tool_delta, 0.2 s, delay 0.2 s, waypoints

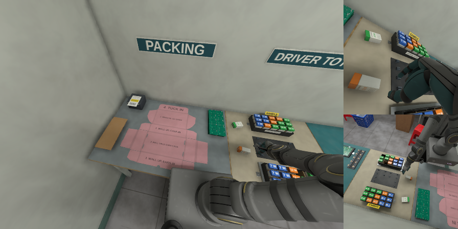R 503 660 268, -6 100 6, 70 0 72, 23, tips 12 14 104, 13 64 106, 5 37 62. Base. Camera 753, 0 78 62, 100 0 0

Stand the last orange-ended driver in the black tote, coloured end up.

R549485523502494467501t500500500i500500499m500500500 B500500500
